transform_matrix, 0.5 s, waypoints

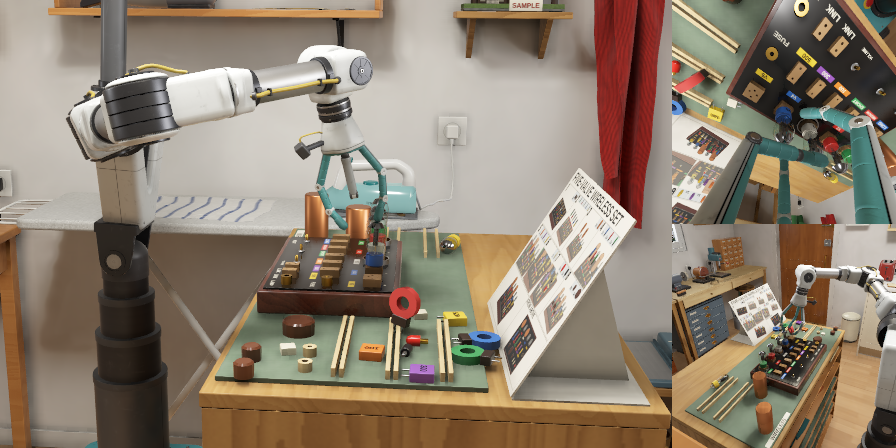R 524 -233 158, 21 16 -96, -14 98 13, 70, tips 0 53 155, 29 16 200, -32 19 199. Base. Camera 619 -1799 527, -9 97 -23, 100 9 1
matrix: -0.967 -0.142 0.211 0.524 -0.109 0.981 0.159 -0.233 -0.229 0.131 -0.965 0.158; gripper: 0.070; thumb: 0.000 0.053 0.155; index: 0.029 0.016 0.200; middle: -0.032 0.019 0.199
base: 0.000 0.000 0.000

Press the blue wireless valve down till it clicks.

matrix: -0.972 -0.140 0.190 0.523 -0.112 0.983 0.147 -0.235 -0.207 0.122 -0.971 0.142; gripper: 0.056; thumb: 0.000 0.054 0.155; index: 0.029 0.016 0.199; middle: -0.011 0.008 0.198
